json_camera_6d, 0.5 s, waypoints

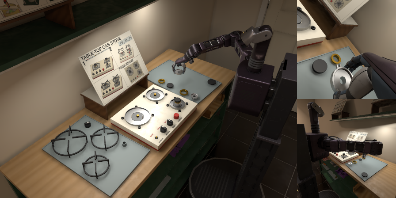R 208 -190 1745, 0 77 64, -93 -23 28, 51, tips 13 8 104, 20 71 106, 5 72 105, -9 35 47, -18 35 43. Base. Camera 1873, 0 -77 -64
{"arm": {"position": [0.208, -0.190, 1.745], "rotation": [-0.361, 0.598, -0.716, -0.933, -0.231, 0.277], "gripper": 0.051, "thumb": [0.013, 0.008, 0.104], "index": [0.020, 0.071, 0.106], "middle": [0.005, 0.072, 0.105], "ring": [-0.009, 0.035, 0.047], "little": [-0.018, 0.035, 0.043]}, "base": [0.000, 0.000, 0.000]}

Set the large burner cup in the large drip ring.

{"arm": {"position": [0.207, -0.170, 1.702], "rotation": [-0.057, 0.641, -0.766, -0.998, -0.038, 0.042], "gripper": 0.036, "thumb": [0.014, 0.024, 0.103], "index": [0.019, 0.063, 0.105], "middle": [0.005, 0.063, 0.104], "ring": [-0.009, 0.035, 0.047], "little": [-0.018, 0.035, 0.043]}, "base": [0.000, 0.000, 0.000]}
